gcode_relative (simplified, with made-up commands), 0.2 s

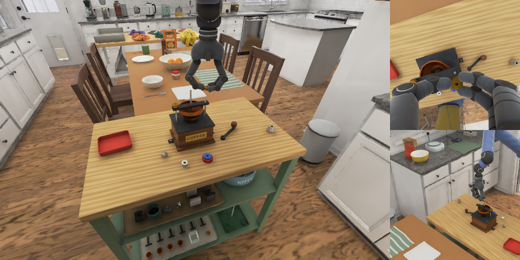R 779 -78 223, 0 0 -100, -5 -100 0, 11, tips 0 -18 157, 15 16 159, -15 16 159. Base. Head -3 38. Camera 142 -8 525, 79 -3 -62, -4 -100 0

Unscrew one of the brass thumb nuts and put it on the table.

G91 G1 X-10.5 Y-11.4 Z-5.6 A0.1 B-0.1 C-8.4 S0.0
